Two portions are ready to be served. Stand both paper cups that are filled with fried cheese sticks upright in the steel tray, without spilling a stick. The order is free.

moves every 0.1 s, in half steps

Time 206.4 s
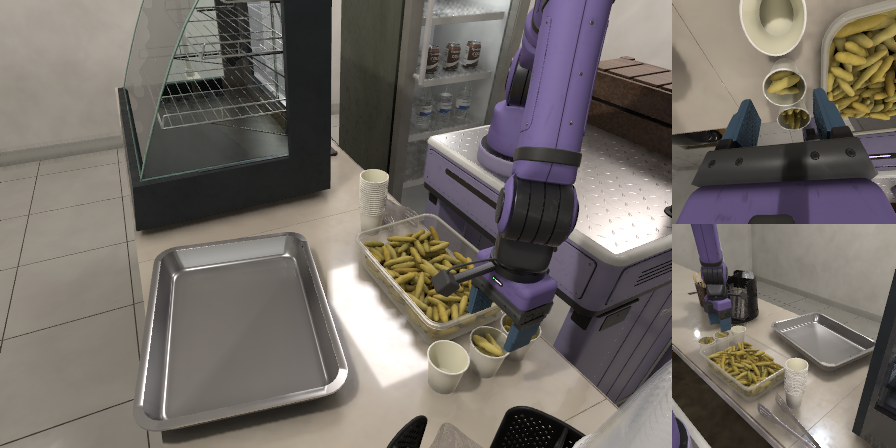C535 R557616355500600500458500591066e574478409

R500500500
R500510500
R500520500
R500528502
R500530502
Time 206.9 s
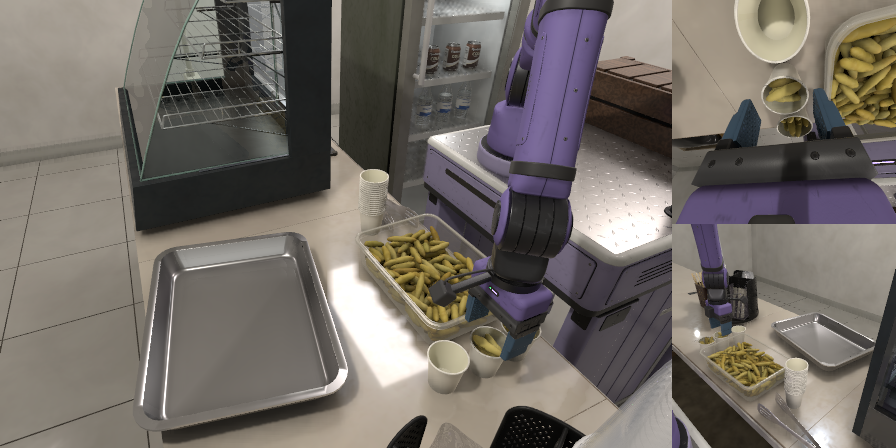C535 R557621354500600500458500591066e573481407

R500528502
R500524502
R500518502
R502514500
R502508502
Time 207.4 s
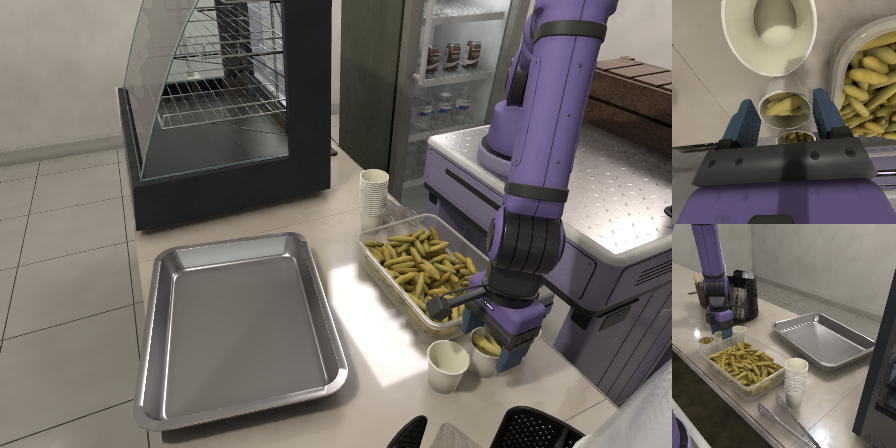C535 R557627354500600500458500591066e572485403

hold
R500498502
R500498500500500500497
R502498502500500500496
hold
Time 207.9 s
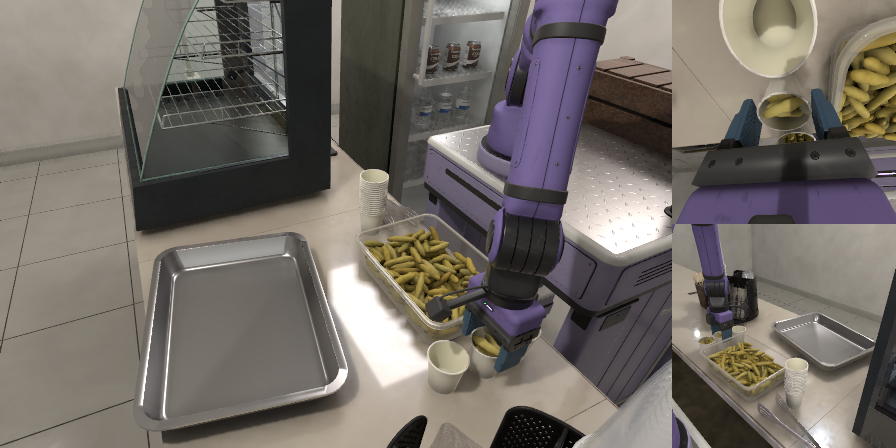C535 R557627354500600500458500591062e572485403

R502498502500500500497
hold
hold
R500496502
R500484502
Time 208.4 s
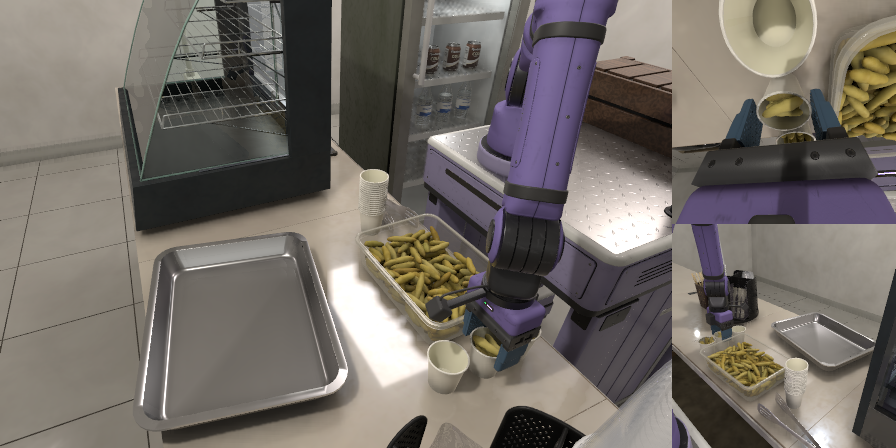C535 R557627355500600500458500591060e572485403

R502468502
R502450502
R500438500
R500428500
R502426502
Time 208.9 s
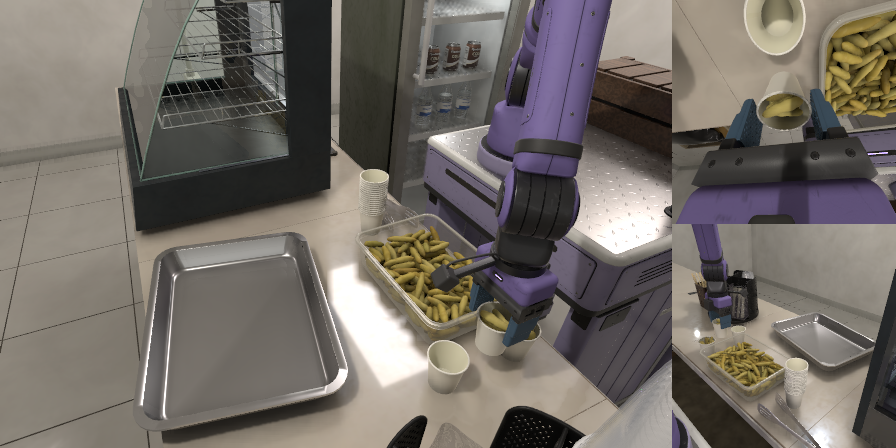C535 R557611354500600500458500591060e575477411

R502442502
R502460502
R500480502
hold
hold
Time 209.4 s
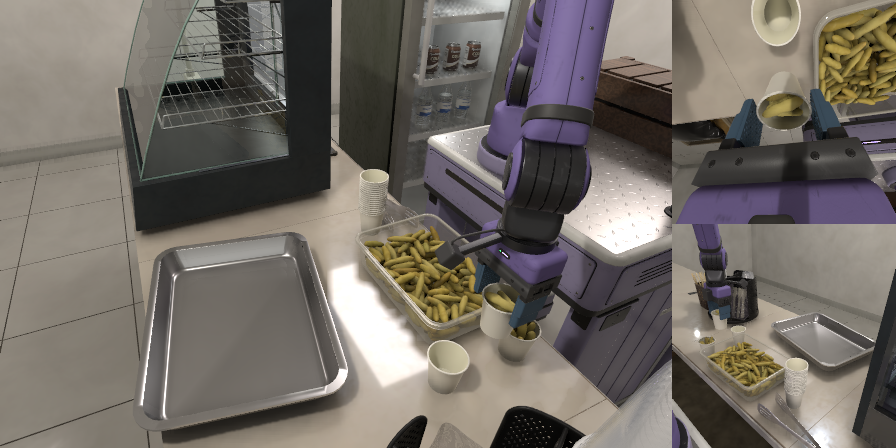C535 R557604354500600500458500591060e577472416

hold
R485498506
R461498513
R436500523
R419500529
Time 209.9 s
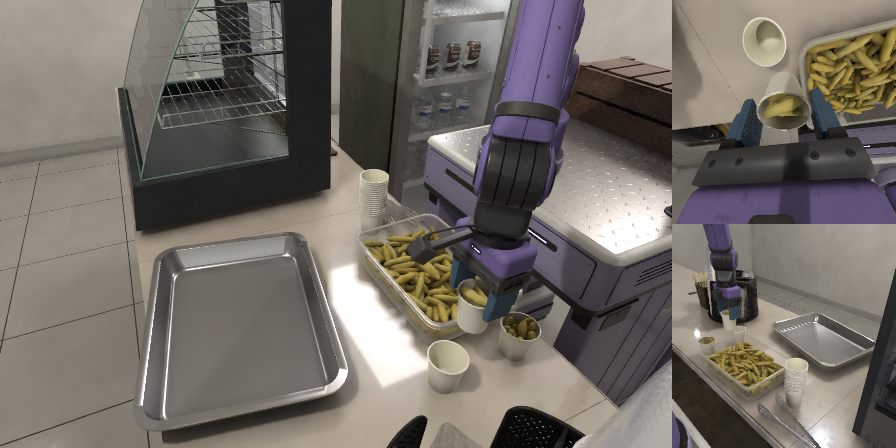C535 R547605358500600500458500591060e572472417

R404500533
R398498534
R398498534
R398500534500500502500
R396500534
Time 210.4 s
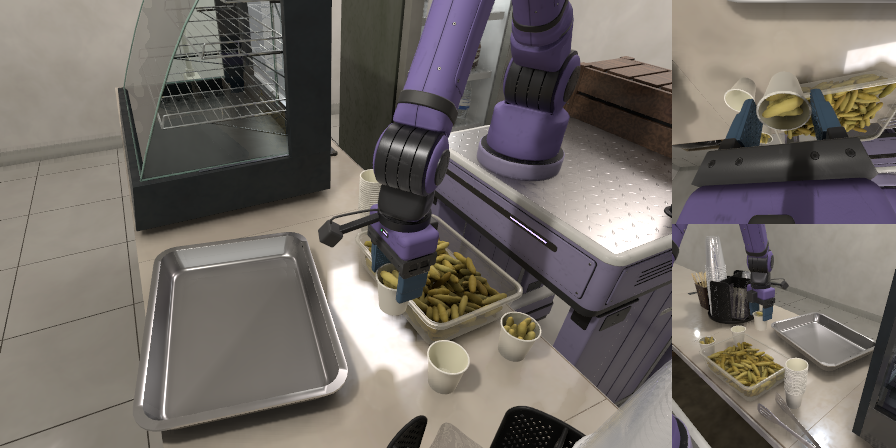C535 R518605367500600500458500591060e558475423

R396498534e439520526
R396500534
R398500534
R400500534
R396500534
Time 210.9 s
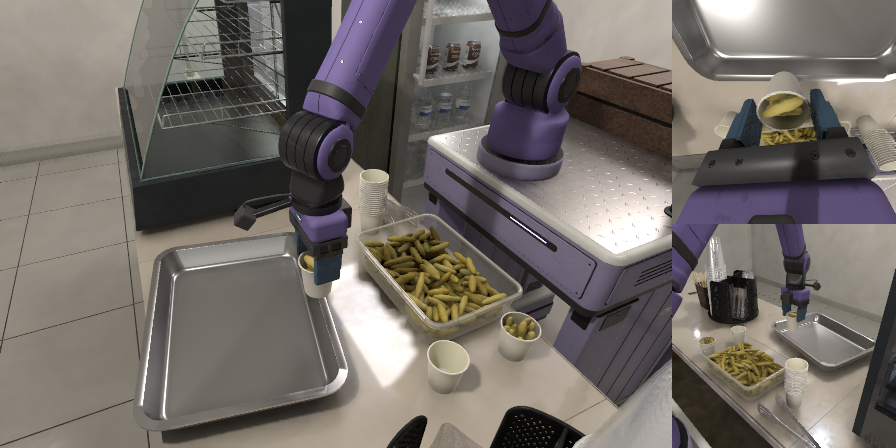C535 R490605376500600500458500591060e543482430

R398504534
R400512534
R405530531
R419548527
R446560517
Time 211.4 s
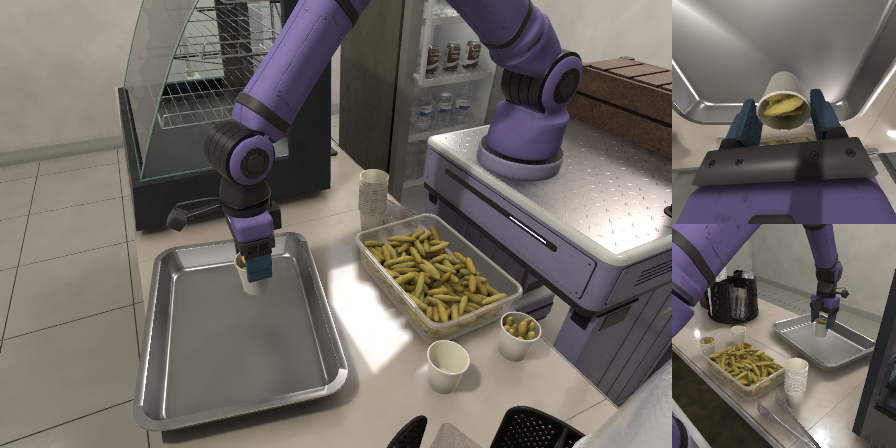C535 R464614384500600500458500591060e528494434

R473564510
R492552503
R498536502
R502522500
R502516500
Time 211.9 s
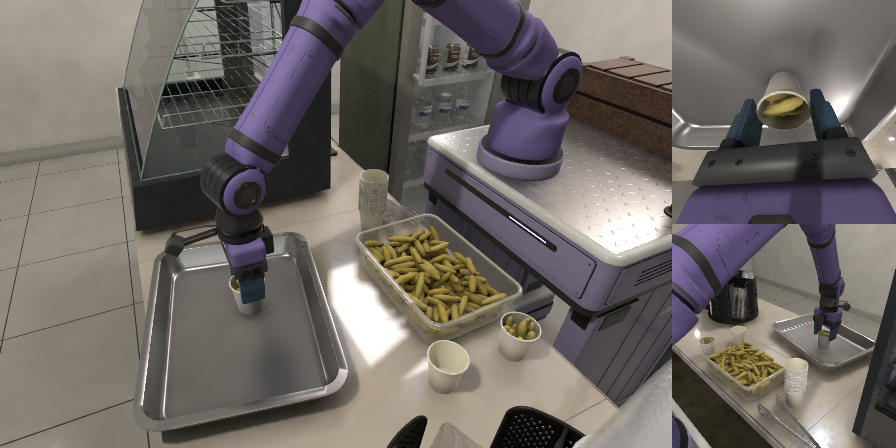C535 R462626385500600500458500591060e522503432

hold
hold
R502498502
hold
R502498502500500500512
R502498500
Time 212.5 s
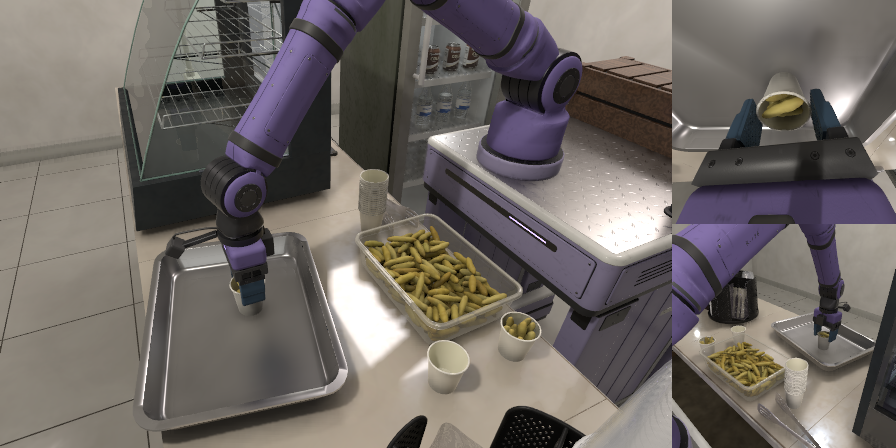C535 R462626385500600500458500591060e522504431

hold
hold
R502494502
R502480502
R504462499
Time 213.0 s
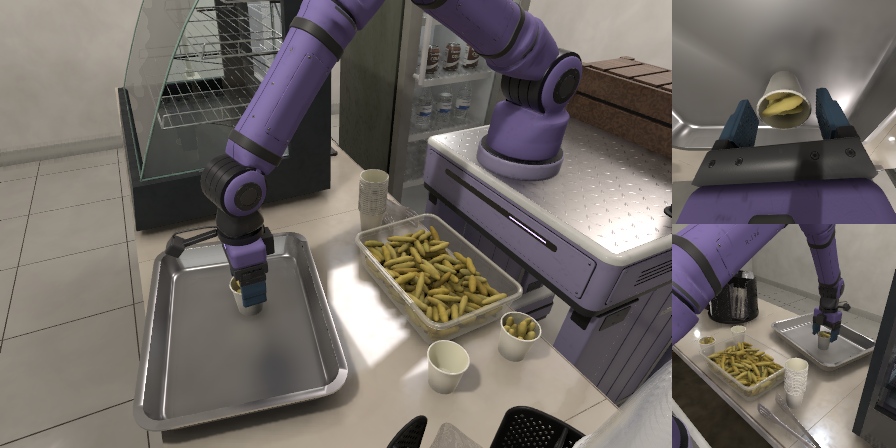C535 R462626385500600500458500591072e522503432

R514438498500508500500
R530426496500514500500
R559436488500520500500
R586456482500526500500
R600476481500528500500
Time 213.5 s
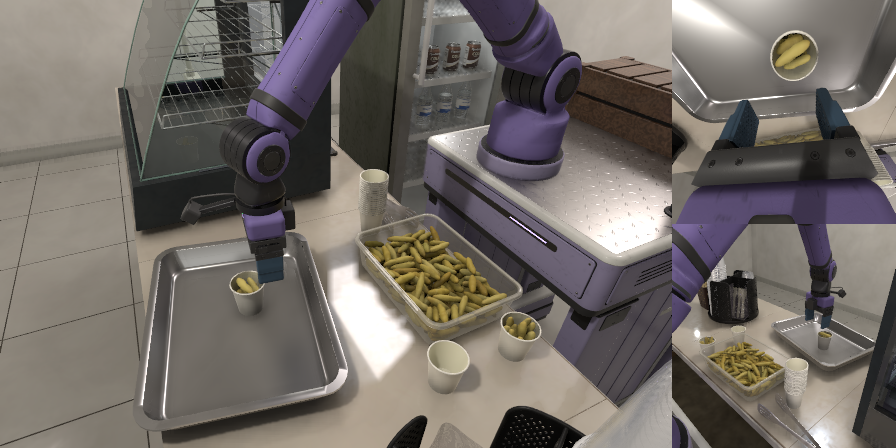C535 R474610382500600500472500596072e534489431

R604490480500530500500
R604496480500530500500
R606496480500532500500
R604498480500532498500
R606500480500532498500
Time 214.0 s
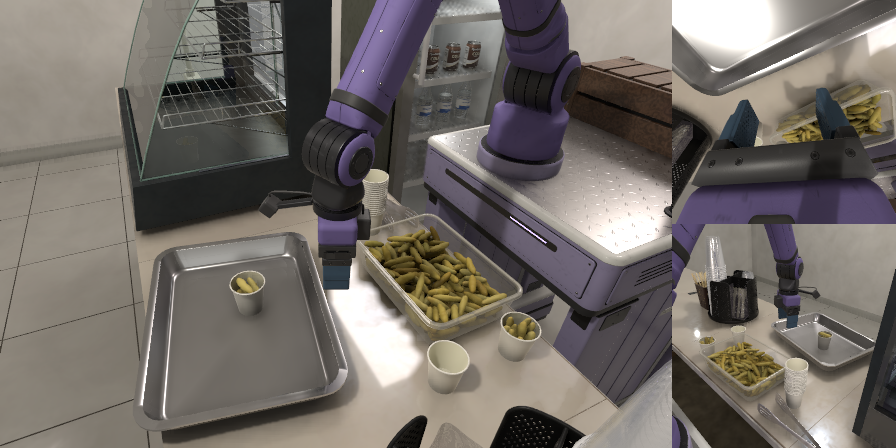C535 R502609376500600500502500600072e551479424

R604498480500532500500
R605498482500534500500
R606498480500534500500
R604498480500532500500
R606498480500532500500
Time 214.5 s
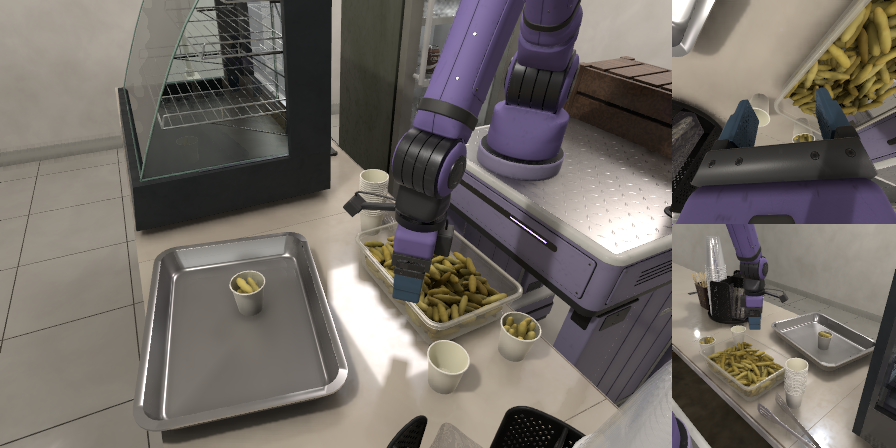C535 R531609371499600500533500595072e570473418

R605498482500532498500
R606498480500532498500
R604500480500530500500
R603504482500528500500
R595510483500528500500
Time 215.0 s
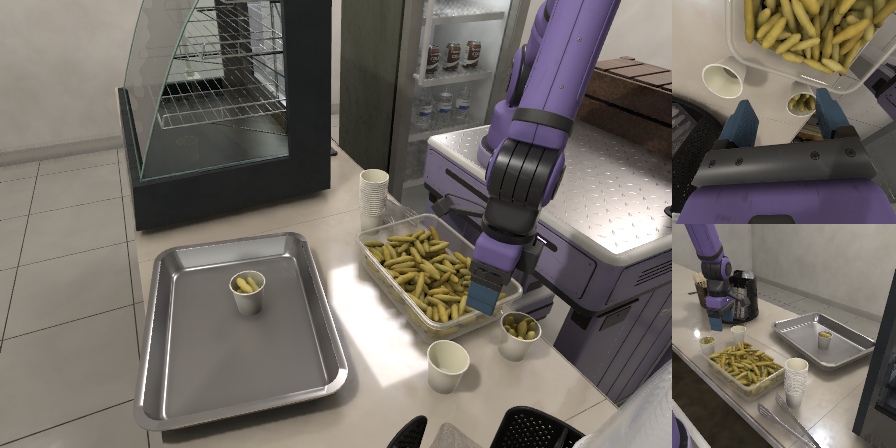C535 R559609365500600500559500581072e589471413

R575522488500526500500
R553530491500522500500
R532530496500514500500
R514524498
R504514501
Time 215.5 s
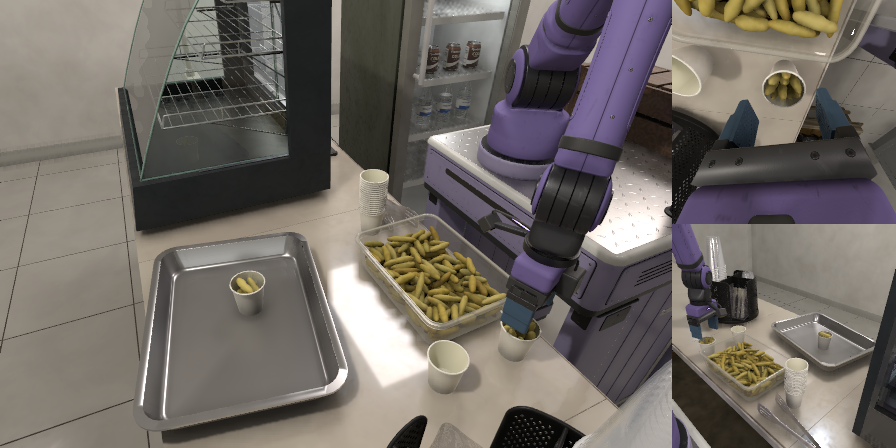C535 R571617362499600500571500570072e597475406

hold
R502498502
hold
hold
R500508502
R498520500
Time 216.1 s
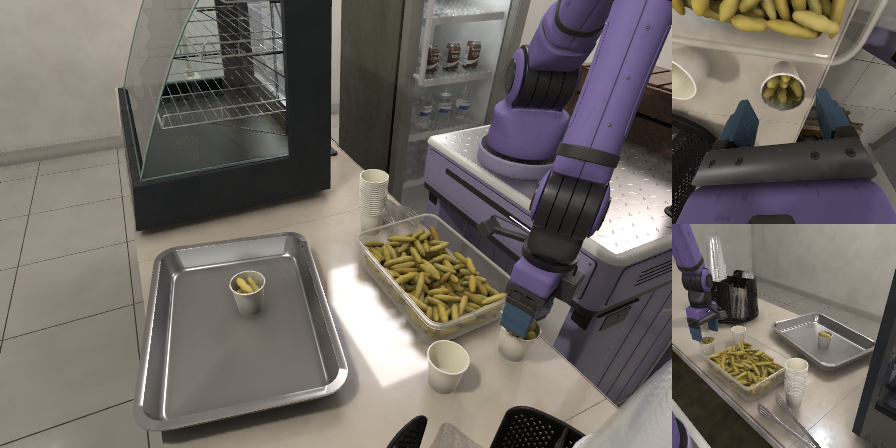C535 R571618362500600500571500570072e596476405

R498528500
R500530502
R502526502
R502522502
R502516502
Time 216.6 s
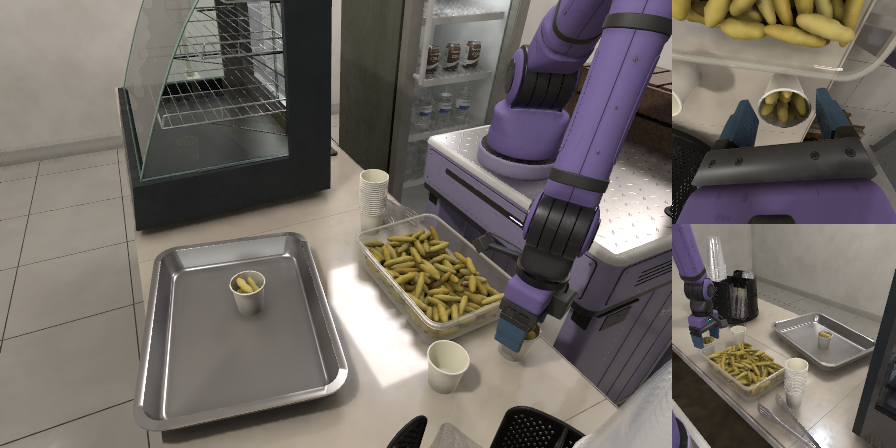C535 R571626362500600500571500570072e593481400

R502514502
hold
hold
hold
R500498502500500500497
R500498502500500500496
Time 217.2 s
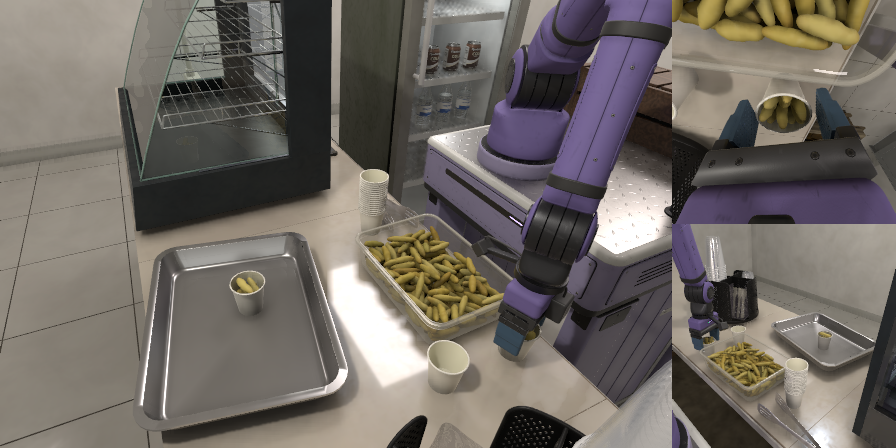C535 R571628362500600500571500570069e593482399

hold
R502498502500500500497
hold
R502498500500500500497
hold
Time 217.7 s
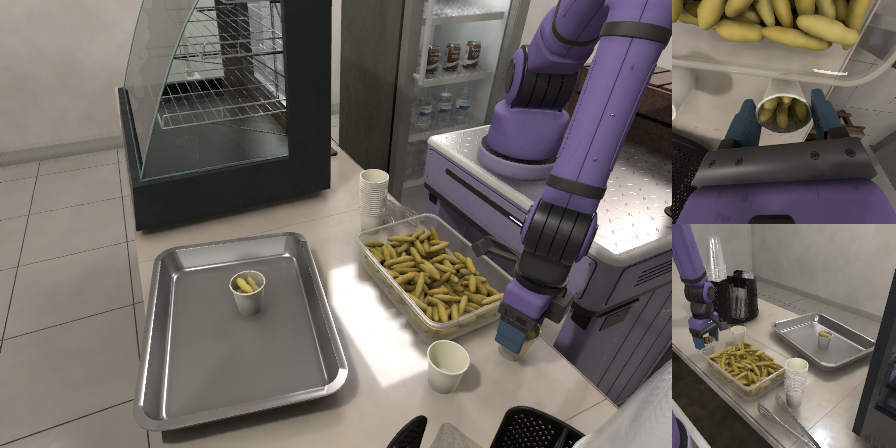C535 R571628362500600500571500570062e593482399

R500498502500500500497
hold
R500498502500500500497
R502498502
hold
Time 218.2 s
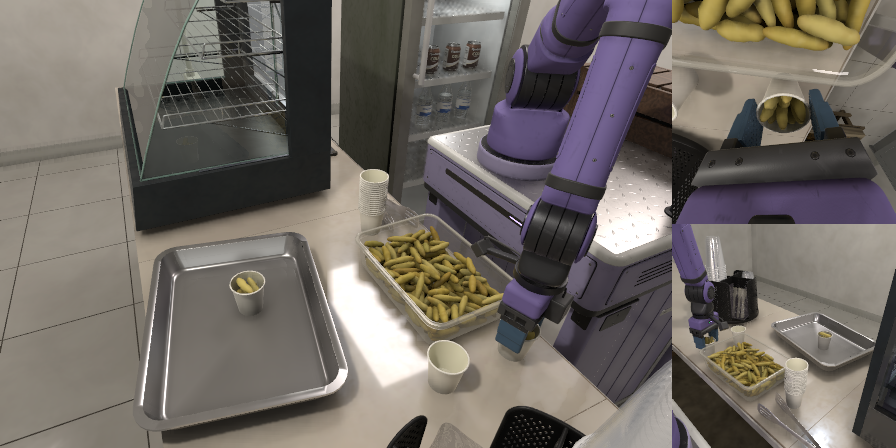C535 R571628362500600501571500570057e593482399

R502490502
R502476502
R502460502e501474526
R500446502e507464535
R500432502
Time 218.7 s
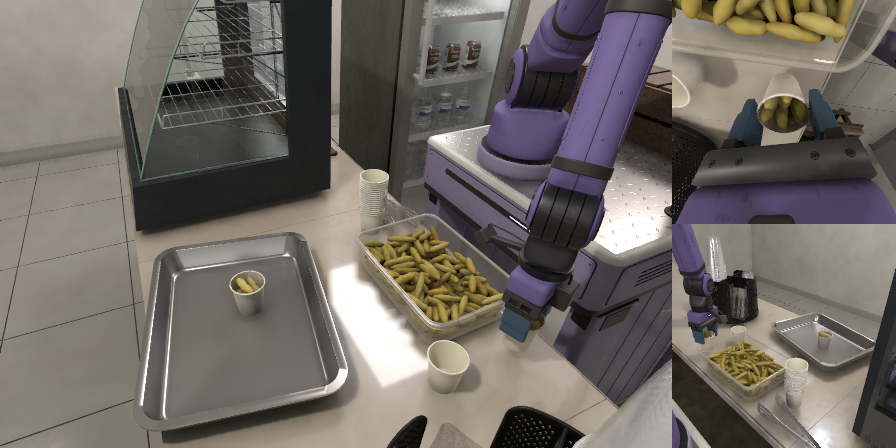C535 R571620362500600500571500570057e594477404

R502426502500500500497
R500434502500500500496
R500452502500500500509
R502470502500500500497
hold
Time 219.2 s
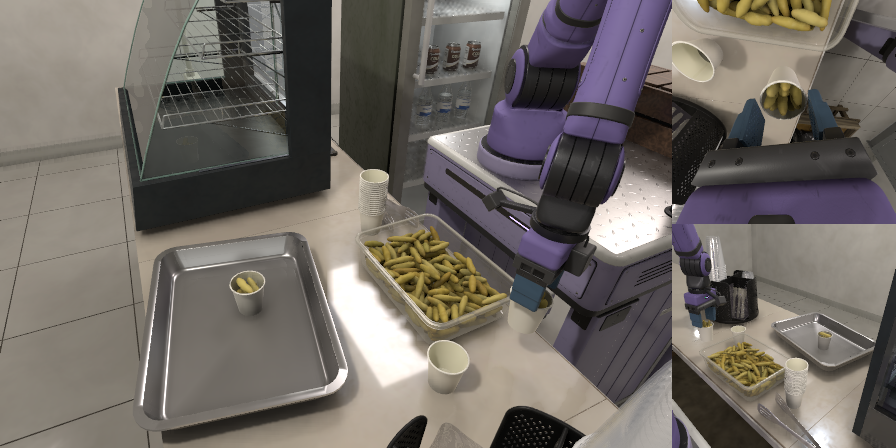C535 R571606362500600500571500570052e598469414

R502496502500500500497
hold
R500498502500500500497
hold
R502498502500500500497
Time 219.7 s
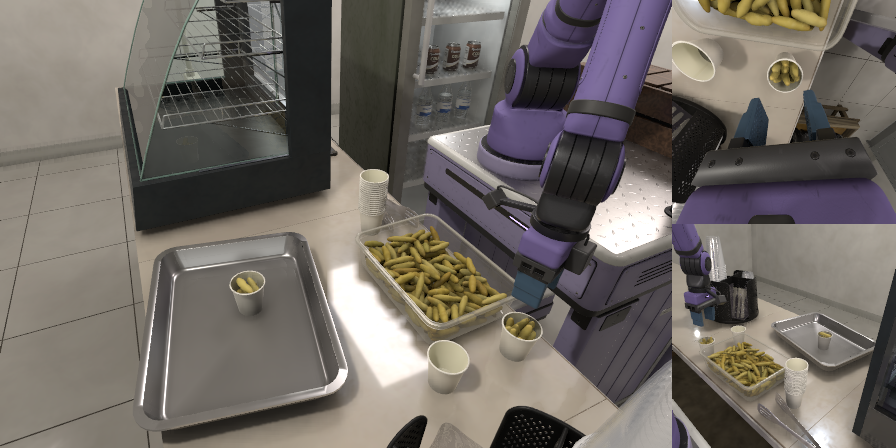C535 R571605362500600500571500570046e598468414

hold
R502498502500500500497
hold
R502498502500500500497
hold
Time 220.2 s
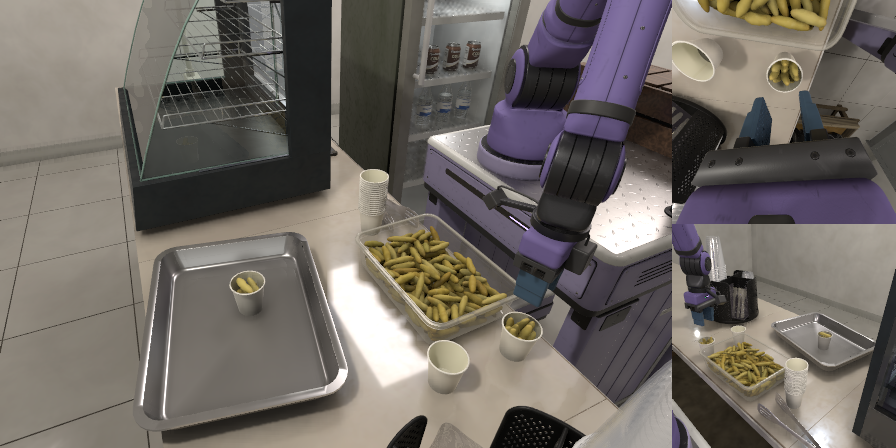C535 R571606362500600500571500570037e598468414

R502498502500500500497
hold
R500498502500500500497
hold
R502498502498500500497
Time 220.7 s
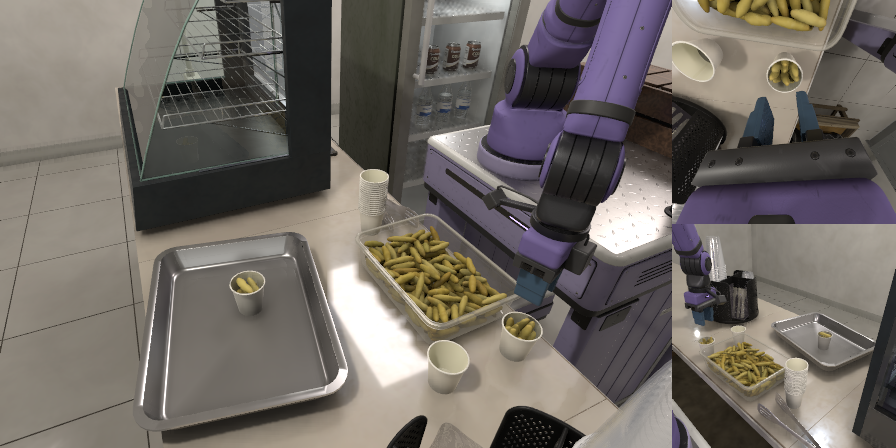C535 R571606362500600501571499570031e598469414

hold
R502496502500500500497
hold
R502498502500500502497
hold
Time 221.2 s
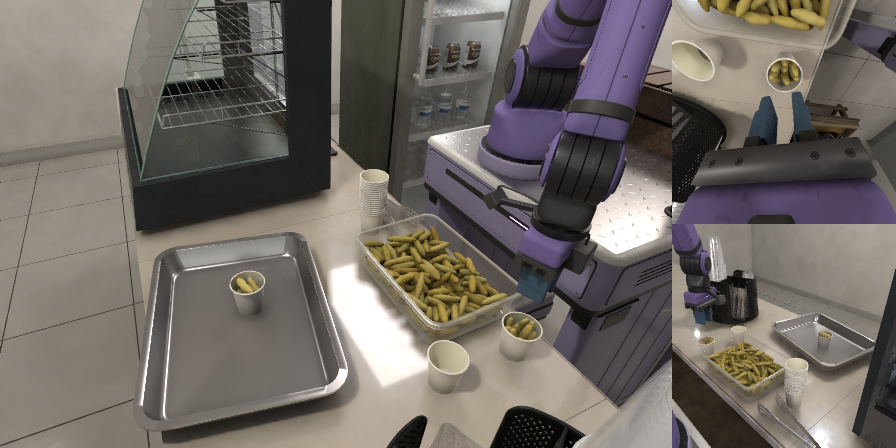C535 R571605362500600500571500570022e598468414

R502498502500500500497
R500498502
R500498502500500500497
hold
R502498502500500500497
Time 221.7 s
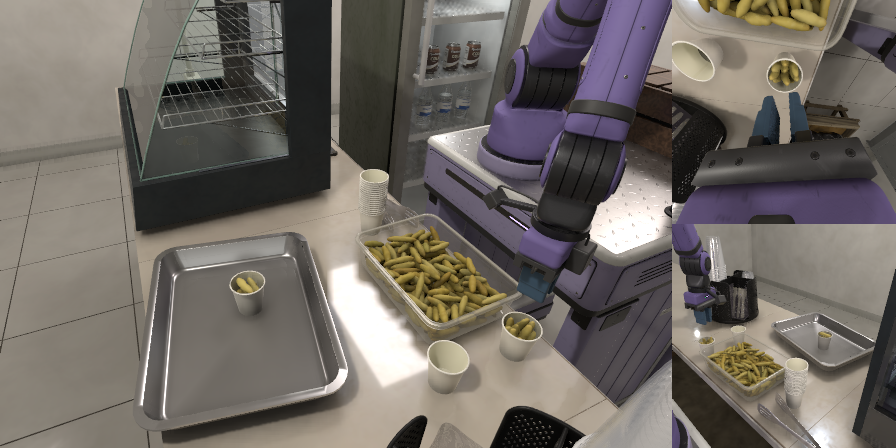C535 R571605362500600500571500570016e598468414

hold
R502498502500500500497
hold
R502498502500500500497
hold
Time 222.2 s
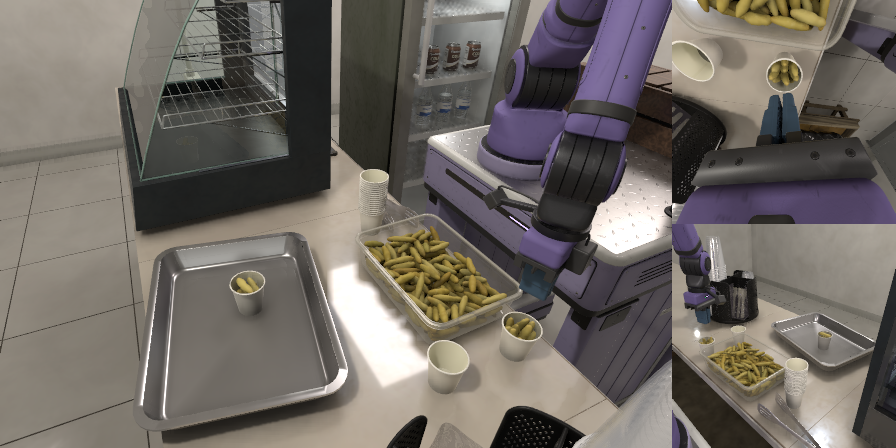C535 R571605362500600501571499570003e598468414

R500498502500500500540
R500498502498500500540
R502498502498500500540
R502496502500500500533
hold
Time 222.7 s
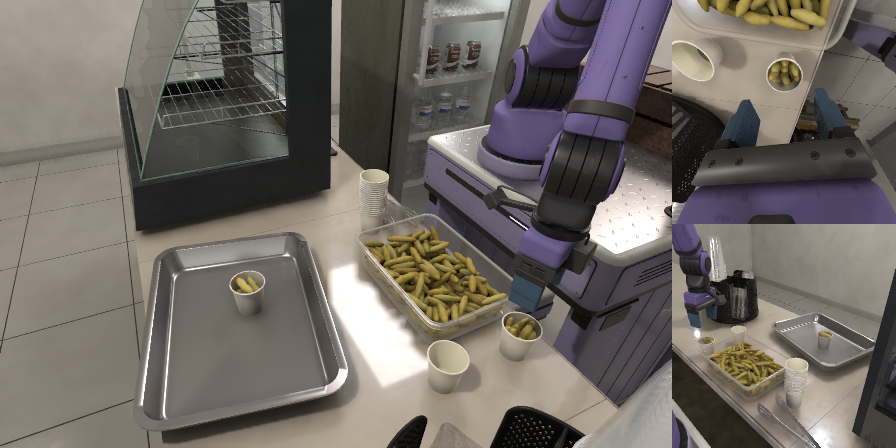C535 R571606362500600500571500570069e598468414

hold
R502502502
R502516502
R502532502
R502550502
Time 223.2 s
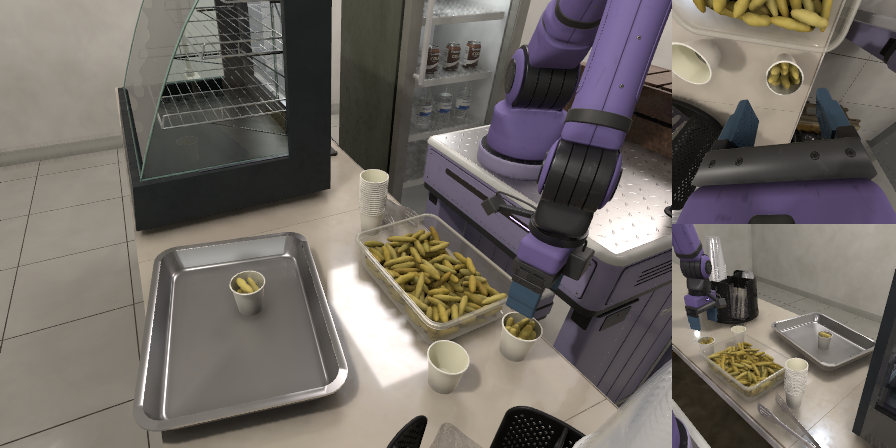C535 R571609362500600500571500570073e597470411

R502560502
R500560502
R502552502
R502538502
R502528500
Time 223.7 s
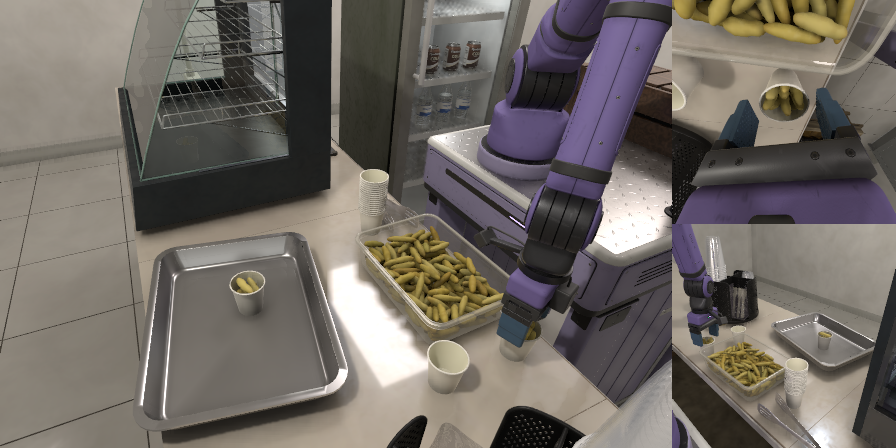C535 R571624363500600500571500570073e593479402

R500522500
R500518502
R502510502
hold
hold
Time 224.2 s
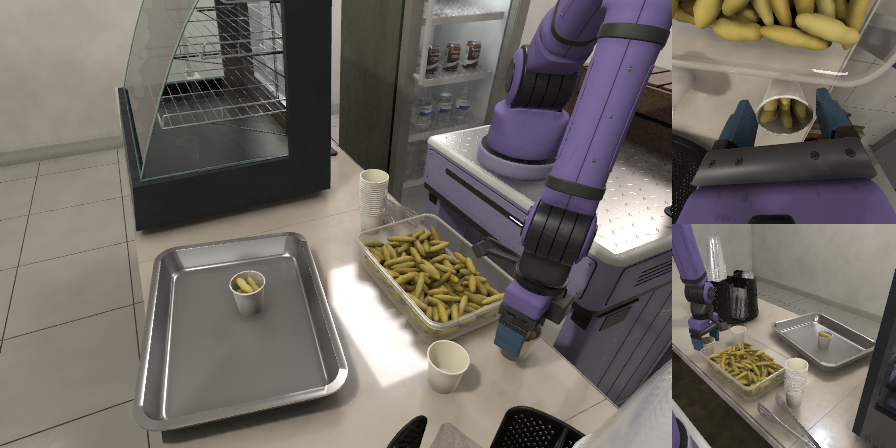C535 R571628362500600500571500570073e592482399

R500496502500500500497
R500498502500500500496
R500498502
R500498502500500500497
hold
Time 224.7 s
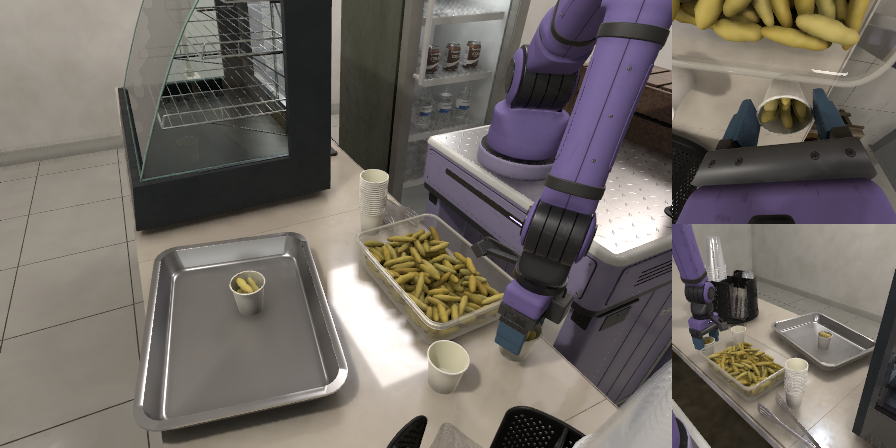C535 R571628362500600500571499570066e592482399

R502498502498500502497
hold
R502498502500500500497
hold
R500498502500500500497
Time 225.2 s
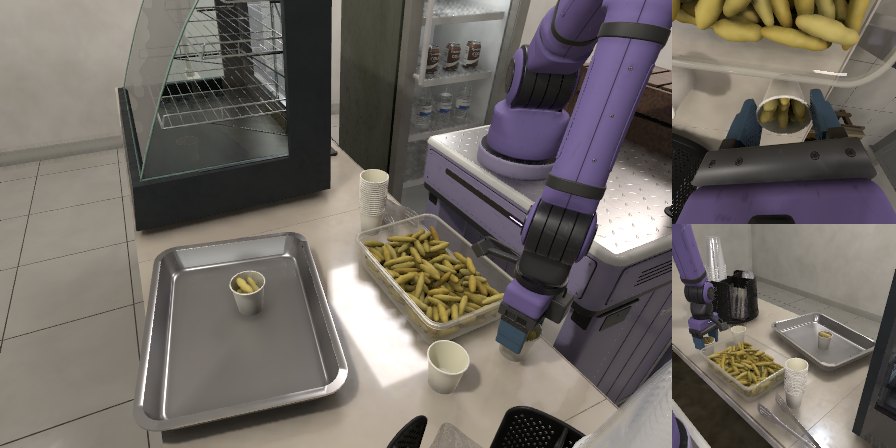C535 R571628362500600500571500570060e592482399

hold
hold
R502496502
R502482502
R502466502
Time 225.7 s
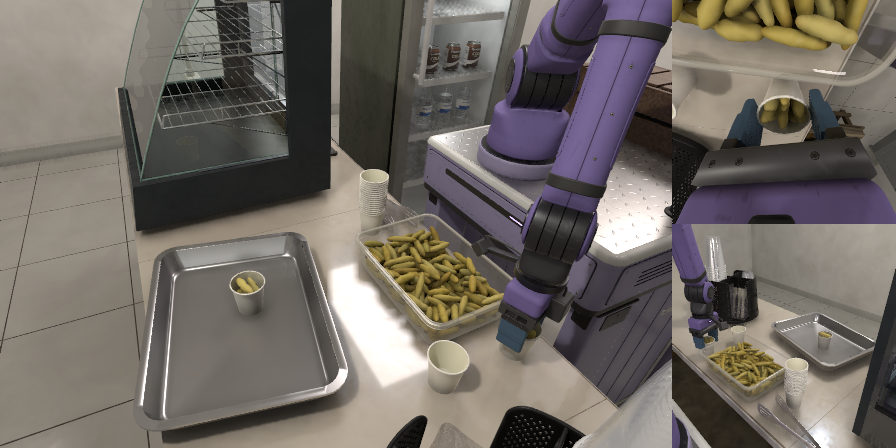C535 R571627362500600500571500570058e592481400

R502450502
R502438502
R500428502
R500428502500500500497
R502444502500500500496
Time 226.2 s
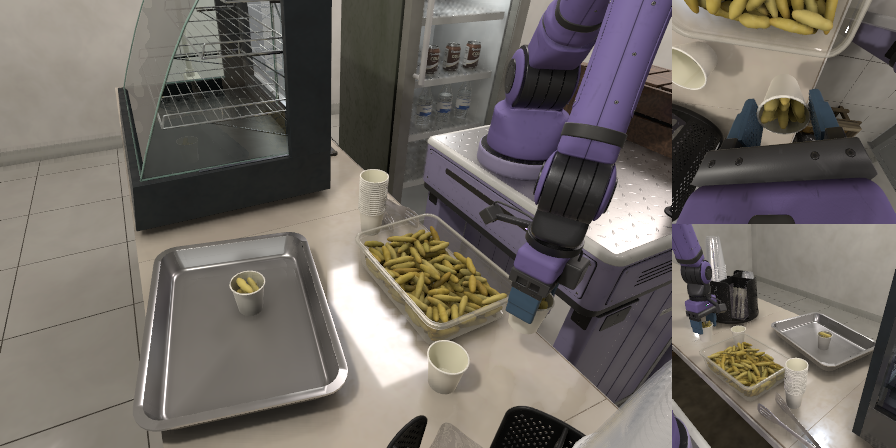C535 R571610362500600500571500570057e598471411

R502464502500500500509
R500482502500500500497
hold
R502498500
hold
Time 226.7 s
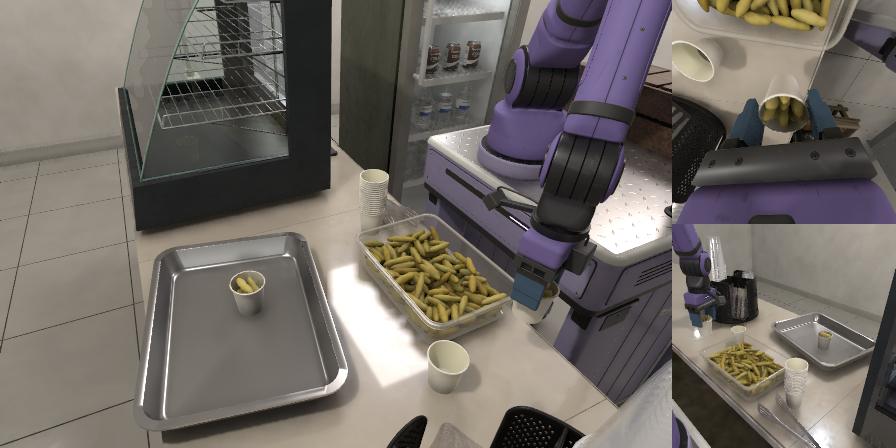C535 R571606362500600500571500570055e599469414

hold
hold
R484498502
R464498503
R440498502
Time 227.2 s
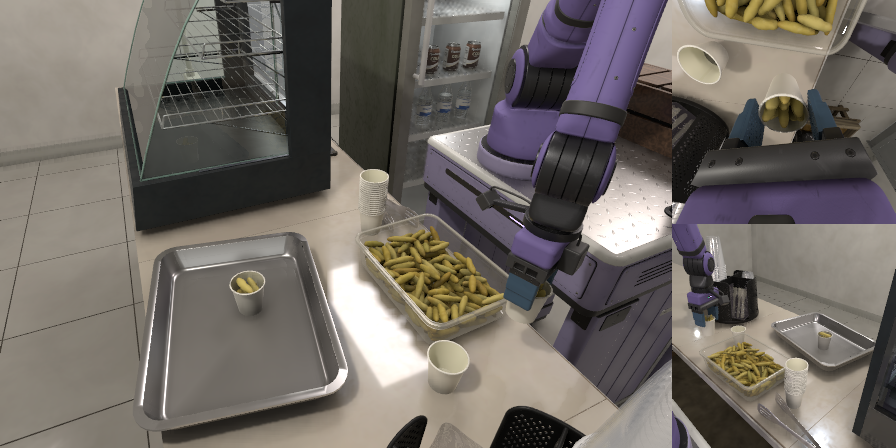C535 R567606362500600500571500570054e597469413

R421498500
R405500501
R399498499
R397498502
R397498502
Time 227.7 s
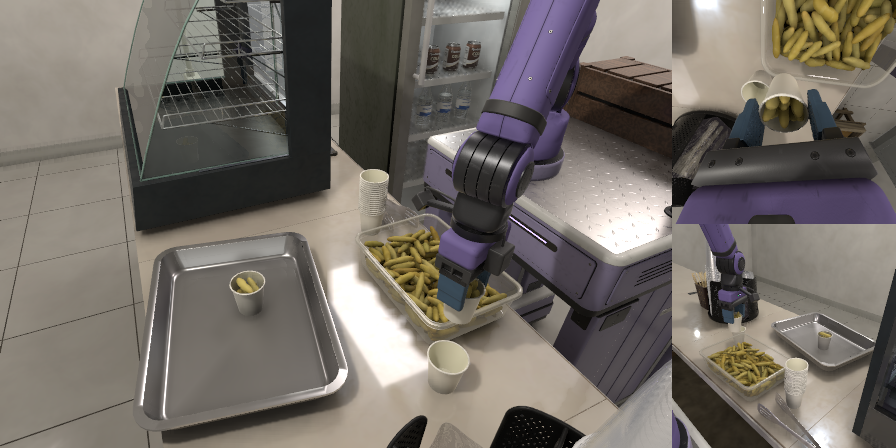C535 R542606362500600500571500570054e583473412

R395498500e437524498
R395500500e435526499
R395498502
R397498500
R399498499
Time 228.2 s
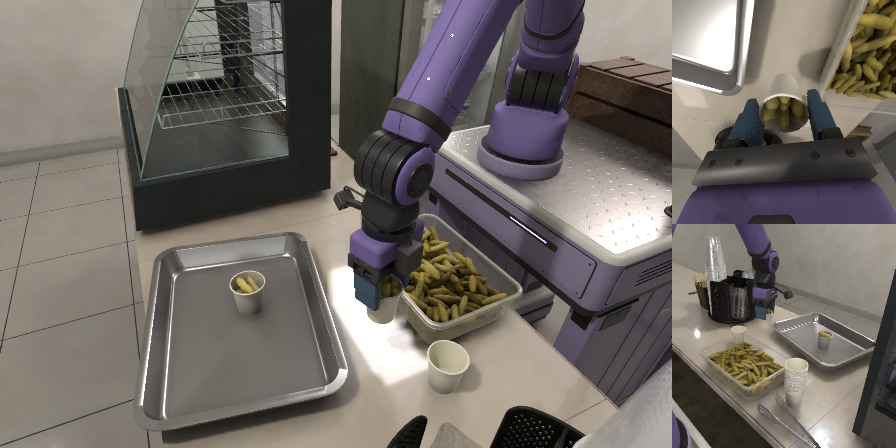C535 R513606362500600500571500570054e566480411

R399500501
R397500502
R397500500
R397508500
R399518499
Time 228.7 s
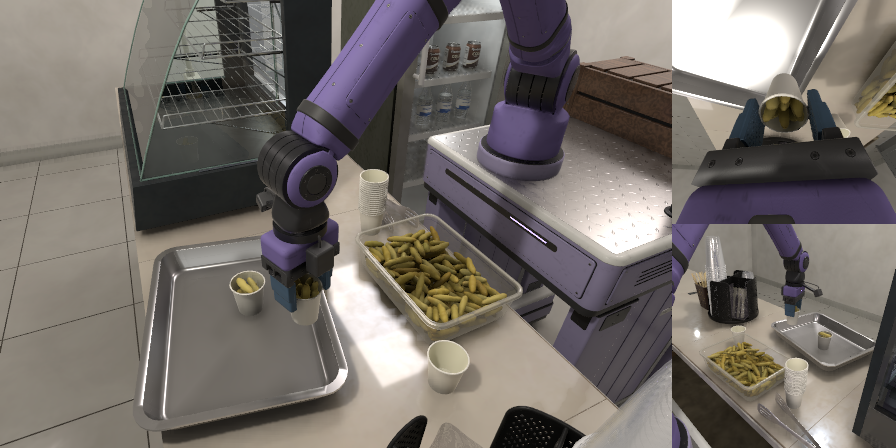C535 R485608362500600500571500570054e550492410

R413534499
R430550501
R456560502
R482558500
R496546499500500502500
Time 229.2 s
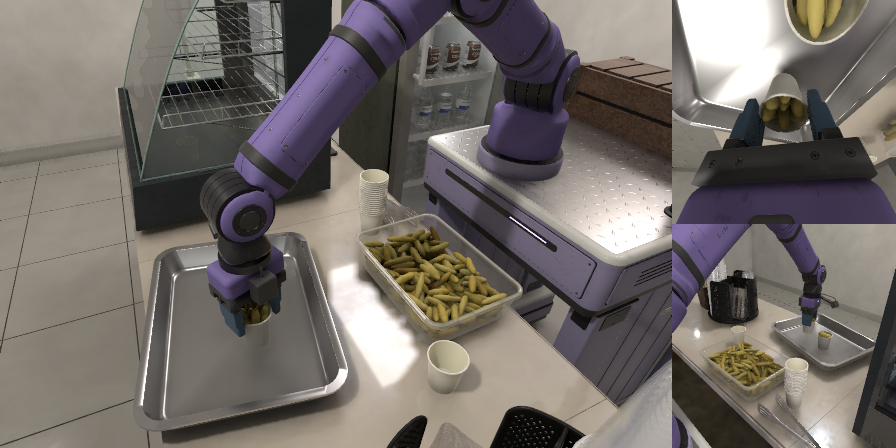C535 R469620362501600500571500570054e538507408

R500532502
R502520502
R502512500
R502506500
hold
